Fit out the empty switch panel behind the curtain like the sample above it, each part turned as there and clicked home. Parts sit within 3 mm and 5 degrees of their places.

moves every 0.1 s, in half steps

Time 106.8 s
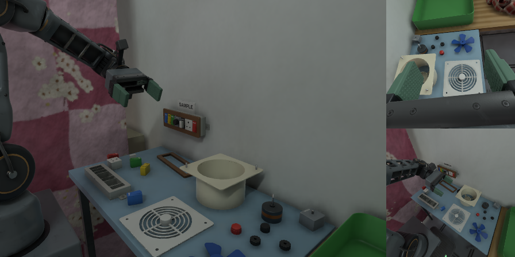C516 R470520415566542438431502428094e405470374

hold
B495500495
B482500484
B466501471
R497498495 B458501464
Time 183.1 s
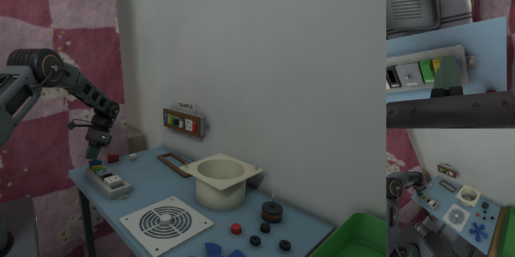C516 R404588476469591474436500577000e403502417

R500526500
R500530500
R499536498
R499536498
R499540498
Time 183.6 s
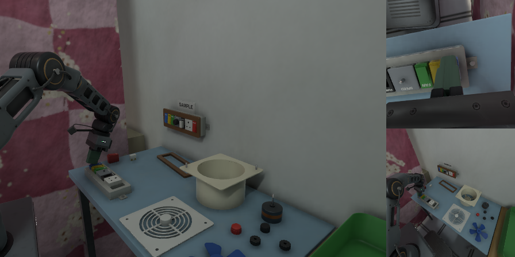C516 R405592476469592474436500577000e403504418

R499532498
hold
hold
R499516498
R498502499498502501500
R499492502497508503500
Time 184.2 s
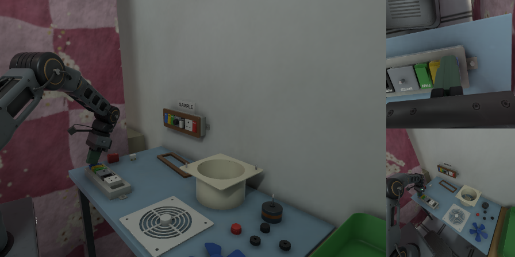C516 R405592476469592474436500577000e403504418

R501482509496516505540
R503480518496524507540
R503486524495532509540
R504494526495536509540
R506496527495538509540
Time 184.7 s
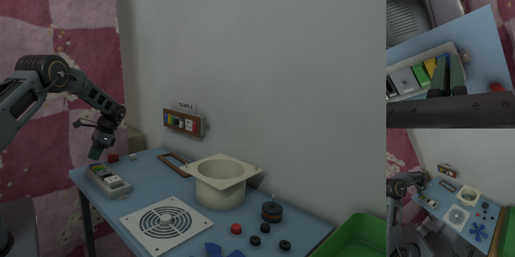C516 R405589481458588479456500590009e406506419

R504496526495538509540
R504498528497538510540
R506498529497538510535
R506498529499538510500
R506500529499538510500
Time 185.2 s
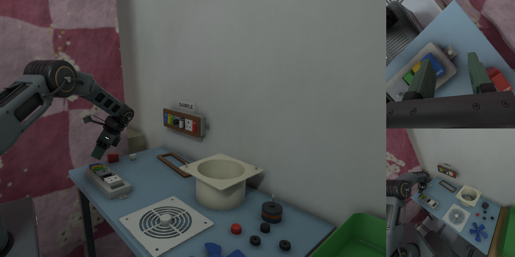C516 R406588488446584493489501599054e410509420

R506500529501538511500
R508500530501538511500
R508498530501538511500
R508498530501538511500
R508498530503538509500
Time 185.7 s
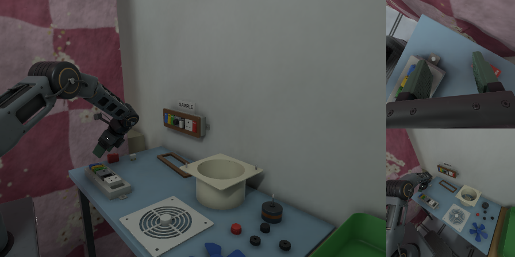C516 R408588496439578514523501597062e412510419

R508498530503538509500
R508498530505538510500
R508500530505538510500
R510500530506536508500
R510500530506536508500
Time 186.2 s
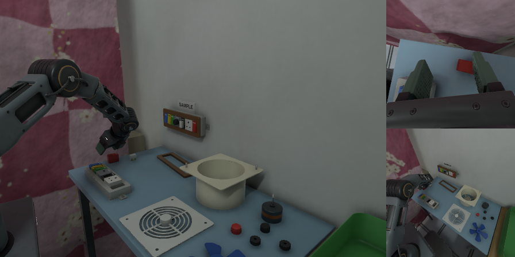C516 R410587504441571537554501584062e413508418

R510500530506538508500
R510500528506536506500
R509500526507534504500
R507504519505526504500
R505504512503516503500
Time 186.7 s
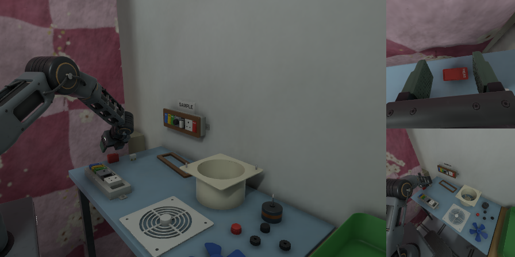C516 R413587511451566558576500564062e412507417

hold
R502500501502502501500
hold
R500500500
R498504499
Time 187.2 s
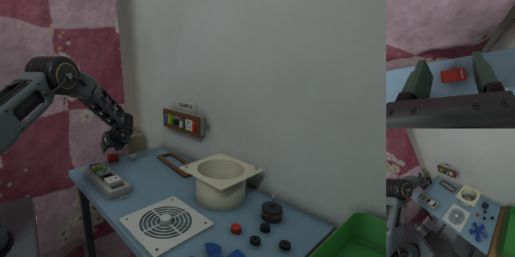C516 R413588511452564560578500562062e412507417

R498514499
R499526498500500500492
R499530498
R499528498
R500518500
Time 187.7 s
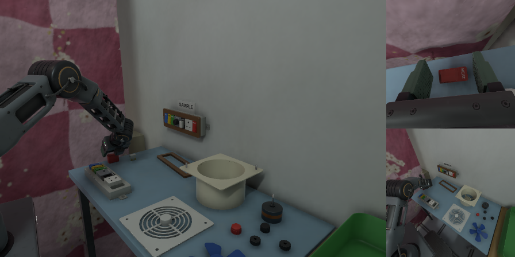C516 R413594511453564560578500562062e413510419

R500506500
hold
R500498500500500500460
R500500500500500500460
R500500500500500500460
